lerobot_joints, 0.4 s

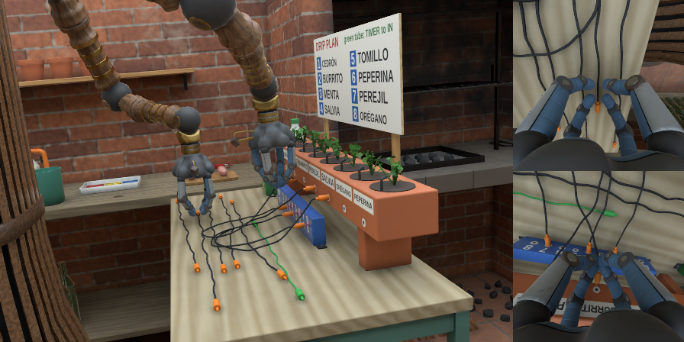R joints 18 68 -111 80 66 -64 15, 666 17 128, 7 1 -100, 54 84 5, 2, tips 0 -10 177, 10 0 176, 1 11 177, -10 -1 176. L joints 73 39 -127 108 30 -83 103, 430 152 42, 0 0 -100, -70 -72 0, 27, tips 0 23 179, 23 0 179, 0 -23 179, -23 0 179. Torso joints 644. Base. Camera 402 -1271 434, 15 97 -20, 98 -17 -9
{"right_j1.pos": 17.5, "right_j2.pos": 67.8, "right_j3.pos": -111.2, "right_j4.pos": 79.6, "right_j5.pos": 66.4, "right_j6.pos": -64.5, "right_j7.pos": 15.0, "right_grip.pos": 1, "right_thumb_x.pos": 0.0, "right_thumb_y.pos": -10.1, "right_thumb_z.pos": 176.7, "right_index_x.pos": 9.8, "right_index_y.pos": 0.0, "right_index_z.pos": 176.3, "right_middle_x.pos": 1.1, "right_middle_y.pos": 11.2, "right_middle_z.pos": 177.0, "right_ring_x.pos": -10.4, "right_ring_y.pos": -0.9, "right_ring_z.pos": 176.1, "left_j1.pos": 72.8, "left_j2.pos": 39.1, "left_j3.pos": -126.9, "left_j4.pos": 108.4, "left_j5.pos": 30.4, "left_j6.pos": -83.3, "left_j7.pos": 103.4, "left_grip.pos": 14, "left_thumb_x.pos": 0.0, "left_thumb_y.pos": 23.0, "left_thumb_z.pos": 178.8, "left_index_x.pos": 23.2, "left_index_y.pos": -0.3, "left_index_z.pos": 179.1, "left_middle_x.pos": -0.3, "left_middle_y.pos": -23.2, "left_middle_z.pos": 179.2, "left_ring_x.pos": -23.1, "left_ring_y.pos": 0.1, "left_ring_z.pos": 179.1, "t1.pos": 643.9, "forward.pos": 0.0, "left.pos": 0.0, "turn_left.pos": 0.0}

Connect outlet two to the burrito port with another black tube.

{"right_j1.pos": 15.9, "right_j2.pos": 67.8, "right_j3.pos": -109.7, "right_j4.pos": 78.6, "right_j5.pos": 67.1, "right_j6.pos": -66.4, "right_j7.pos": 22.2, "right_grip.pos": 0, "right_thumb_x.pos": 0.0, "right_thumb_y.pos": 13.0, "right_thumb_z.pos": 159.6, "right_index_x.pos": -24.3, "right_index_y.pos": 0.0, "right_index_z.pos": 149.2, "right_middle_x.pos": 0.0, "right_middle_y.pos": -24.1, "right_middle_z.pos": 148.9, "right_ring_x.pos": 23.7, "right_ring_y.pos": 0.2, "right_ring_z.pos": 149.0, "left_j1.pos": 72.8, "left_j2.pos": 39.1, "left_j3.pos": -126.9, "left_j4.pos": 108.5, "left_j5.pos": 30.4, "left_j6.pos": -83.3, "left_j7.pos": 103.5, "left_grip.pos": 14, "left_thumb_x.pos": 0.0, "left_thumb_y.pos": 23.4, "left_thumb_z.pos": 179.6, "left_index_x.pos": 23.1, "left_index_y.pos": -0.3, "left_index_z.pos": 179.1, "left_middle_x.pos": -0.2, "left_middle_y.pos": -23.5, "left_middle_z.pos": 179.2, "left_ring_x.pos": -23.0, "left_ring_y.pos": 0.2, "left_ring_z.pos": 179.1, "t1.pos": 643.3, "forward.pos": 0.2, "left.pos": 0.0, "turn_left.pos": 0.0}
